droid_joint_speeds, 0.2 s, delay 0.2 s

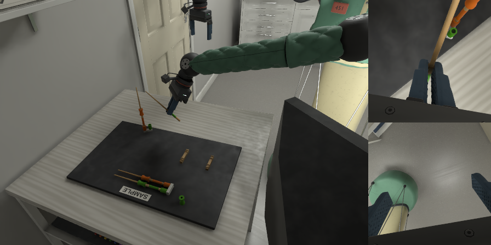R joints 1 122 -17 129 -72 59 -151, 511 -535 1099, 0 0 -100, 0 -100 0, 110. L joints 89 -2 -106 68 -112 56 59, 913 -299 938, 46 -19 -87, -39 -92 0, 7. Torso joints 731. Base. Camera 1372 388 1492, -49 -64 -60, -76 64 -6

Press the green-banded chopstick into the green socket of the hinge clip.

[0.00, 0.00, 0.00, 0.00, 0.00, 0.00, 0.00, 0.00, -0.03, -0.30, -0.12, -0.21, -0.75, 0.13, 0.87, 1.00, 0.000, 0.000, 0.000, 0.00]
